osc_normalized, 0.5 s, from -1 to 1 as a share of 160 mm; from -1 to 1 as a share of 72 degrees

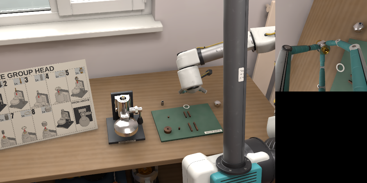R 666 -167 85, 64 -38 -66, -64 21 -74, 26, tips 0 -13 196, 24 8 199, -15 14 198. Base. Camera -351 365 928, 76 -20 -61, -27 -96 -2

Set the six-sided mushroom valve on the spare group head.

[-0.072, 0.241, 0.419, -0.243, 0.240, 0.458, 0.73, 0.000, -0.008, 0.007, -0.009, 0.014, -0.006, -0.004, 0.012, 0.007, 0.000, 0.000, 0.000]
